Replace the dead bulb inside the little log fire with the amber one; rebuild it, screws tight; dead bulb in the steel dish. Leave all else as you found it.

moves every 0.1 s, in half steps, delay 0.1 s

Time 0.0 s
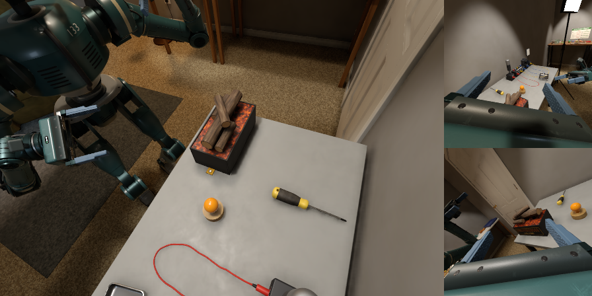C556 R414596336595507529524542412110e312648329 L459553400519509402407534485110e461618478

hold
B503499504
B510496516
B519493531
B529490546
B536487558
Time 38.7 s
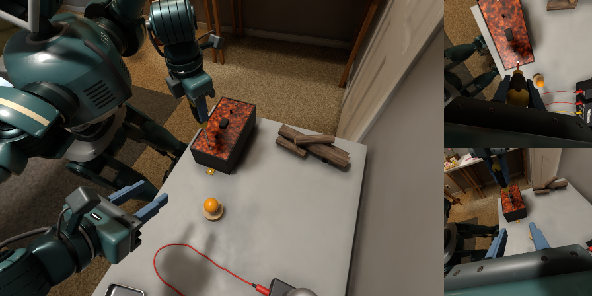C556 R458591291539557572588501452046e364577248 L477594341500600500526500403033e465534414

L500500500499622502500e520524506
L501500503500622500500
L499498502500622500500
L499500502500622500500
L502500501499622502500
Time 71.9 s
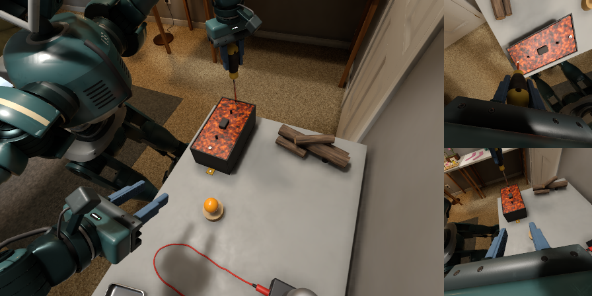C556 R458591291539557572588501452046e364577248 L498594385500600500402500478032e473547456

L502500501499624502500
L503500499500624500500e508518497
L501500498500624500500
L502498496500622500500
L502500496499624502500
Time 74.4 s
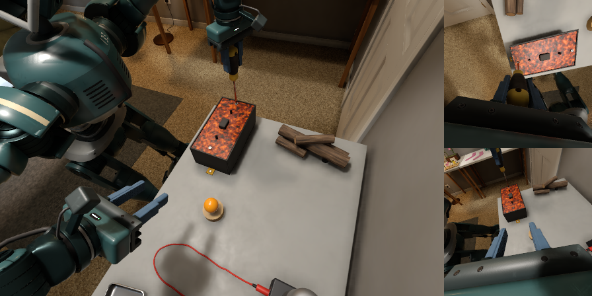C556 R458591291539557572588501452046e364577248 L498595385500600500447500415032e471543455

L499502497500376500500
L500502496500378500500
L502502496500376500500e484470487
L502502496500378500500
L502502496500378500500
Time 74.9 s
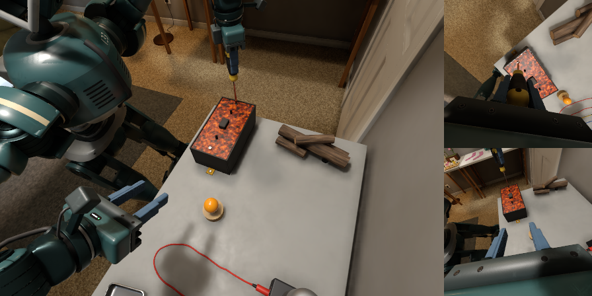C556 R458591291539557572588501452046e364577248 L498595385500600500543500410032e467535453

L503502499501376498500
L503502499501384498500
L503502499500426500500
L503502499500472500500
hold
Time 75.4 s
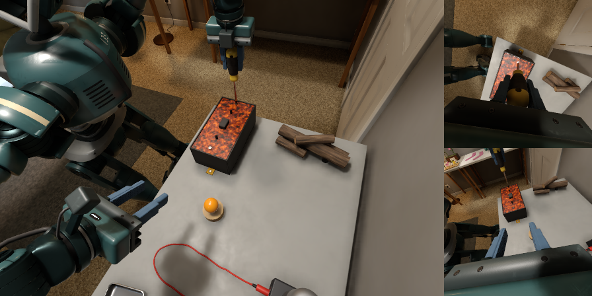C556 R458591291539557572588501452046e364577248 L498595384500600500597500476032e464531451

hold
L500494500
L500488500500510500500
L500488500500552500500e503504504
L497494501500596500500e511516510
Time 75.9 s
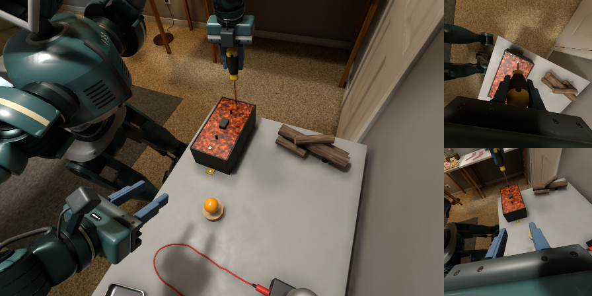C556 R458591291539557572588501452046e364577248 L498594384500600500596500472032e464531451

L497500501498620499500
L499500502500624500500
L499500502500622500500
L499500502499622502500e513524509
L499500502499624502500
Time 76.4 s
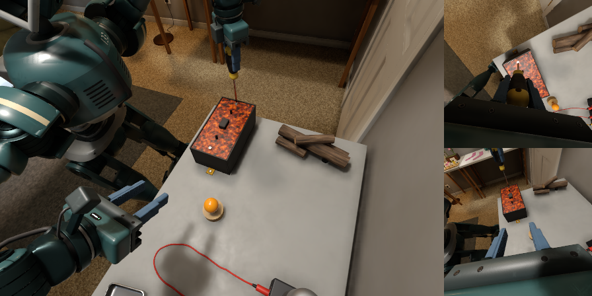C556 R458591291539557572588501452046e364577248 L498594385500600500510500401032e469538454

L501500503500624500500
L501500503498624499500
L499500502499622502500
L500500500499624502500e510520503
L502500501500624500500
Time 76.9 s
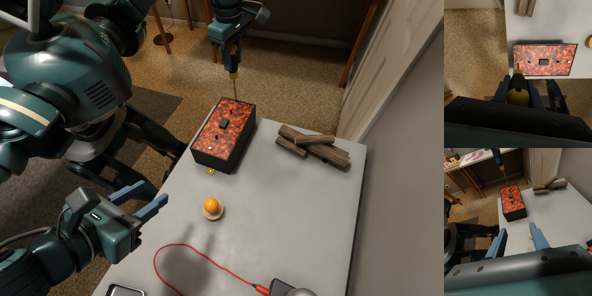C556 R458591291539557572588501452046e364577248 L498594385500600500421500439032e472545456

L502500501500622500500
L504500502499624502500
L503500499499622502500e509520500
L503500499500624500500
L501498498500624500500
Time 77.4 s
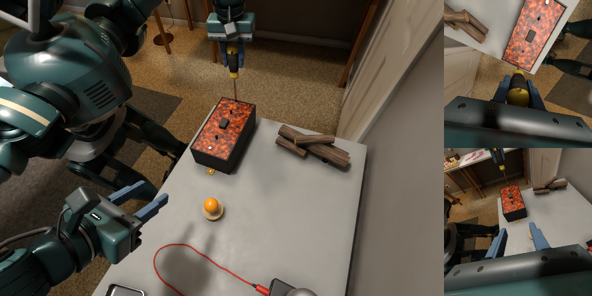C556 R458591291539557572588501452046e364577248 L498594386500600500410500544032e475551456

L501500498499622502500e508516497
L501500498499622502500
L501500498500624500500
L501500498500622500500
L499502497500616500500e506516497
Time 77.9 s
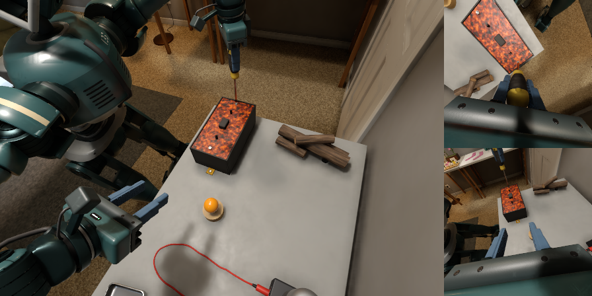C556 R458591291539557572588501452046e364577248 L499594385500600500500500600032e477556455

L499508497499574502500
L500512500500520500500
L502510501500456500500
L501504503500406500500e494484503
L501502503500382500500
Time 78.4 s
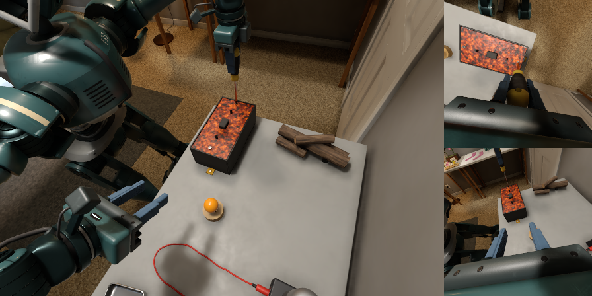C556 R458591291539557572588501452046e364577248 L499595385500600500521500598032e477556455

L499502502501374498500
L499502502503378499500
L499502502502378501500
L496502503500376500500e491480504
L496502503501376498500
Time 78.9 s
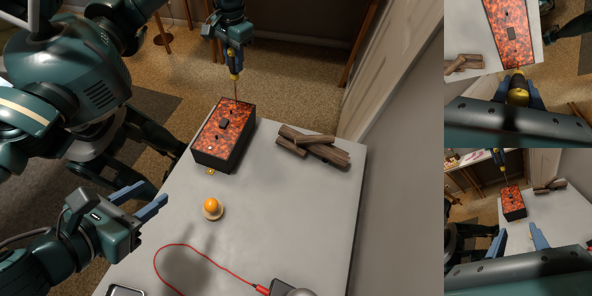C556 R458591291539557572588501452046e364577248 L498595386500600500415500553032e475552456

L497502501500376500500
L498502499502376501500e489478499
L498502499502376501500
L496502498501376498500
L498502499500378500500e490476497
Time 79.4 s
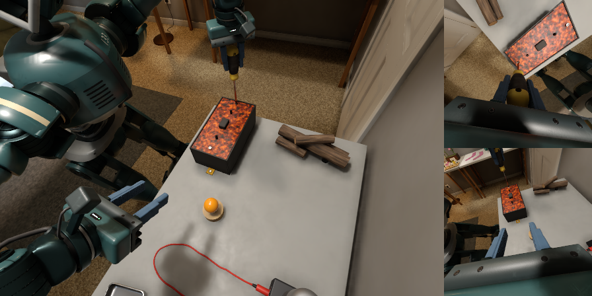C556 R458591291539557572588501452046e364577248 L498595385500600500415500447032e473546456

L499502497500376500500
L499502497500378500500
L499502497500378500500e486474493
L501502498500376500500
L502502496502376501500
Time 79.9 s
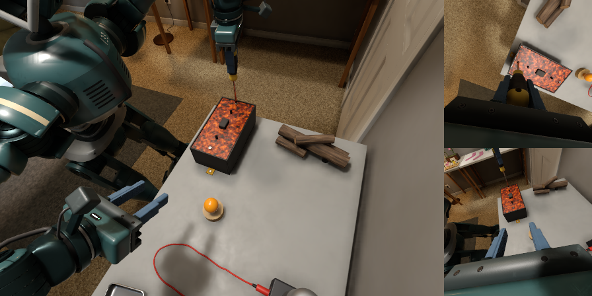C556 R458591291539557572588501452046e364577248 L497595385500600500511500401032e469539455

L502502496502376501500
L501502498501376498500
L501502498501378498500e480468487
L503502499501386498500
L503502499500426500500
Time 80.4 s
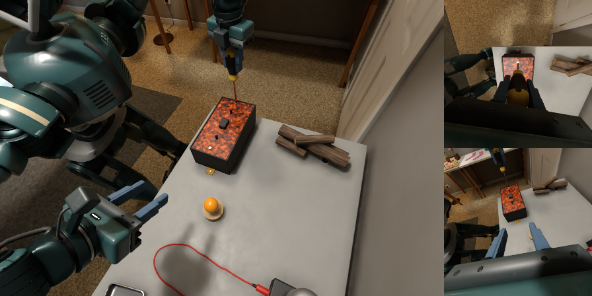C556 R458591291539557572588501452046e364577248 L498595384500600500590500456032e465532451

L503502499500470500500
hold
hold
L500494500
L500488500500510500500
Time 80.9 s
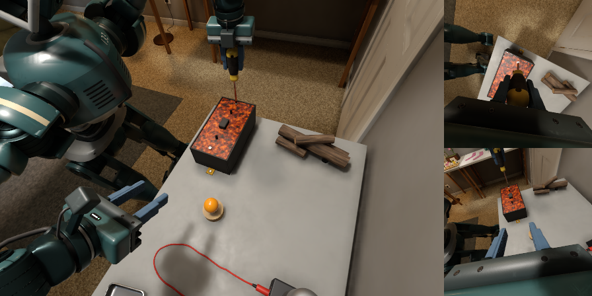C556 R458591291539557572588501452046e364577248 L498595384500600500597500477032e464531451

L500488500500552500500
L499494502500596500500
L499500502500618500500
L497500501497624501500e516526513
L497500501499622502500
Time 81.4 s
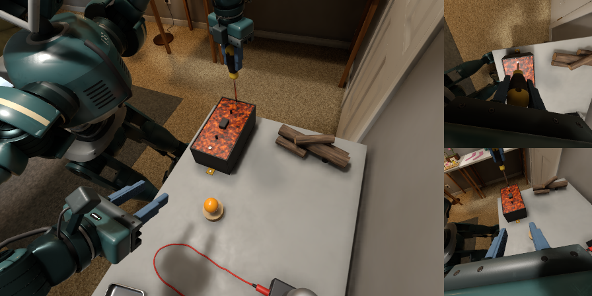C556 R458591291539557572588501452046e364577248 L498593385500600500552500414032e468536453

L499500502500622500500
L499500502500622500500
L499500502499624502500e512524508
L501500503499622502500
L502500501497624501500
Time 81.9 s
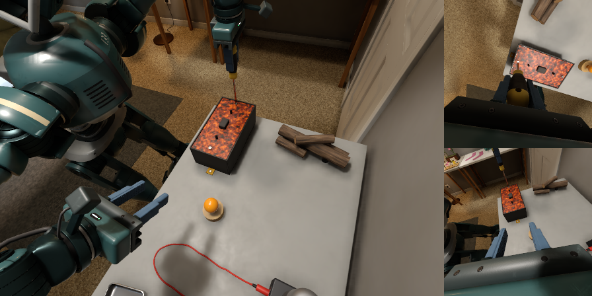C556 R458591291539557572588501452046e364577248 L498593385500600500446500416032e471543455

L502498501498624499500
L502500501500622500500e510520503
L502500501500624500500
L502500501499624502500
L502500501499622502500e507516499
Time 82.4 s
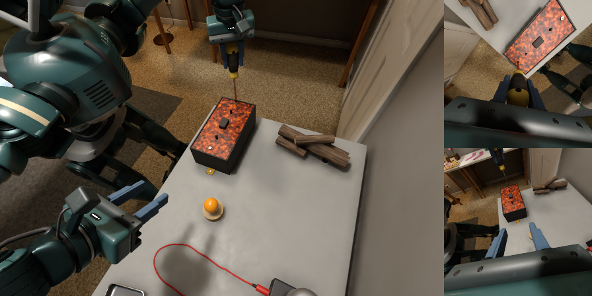C556 R458591291539557572588501452046e364577248 L498593386500600500401500512032e475550456

L501500498500624500500
L501500498500622500500
L501500498500624500500
L503500499499624502500
L502500496499624502500e506514497
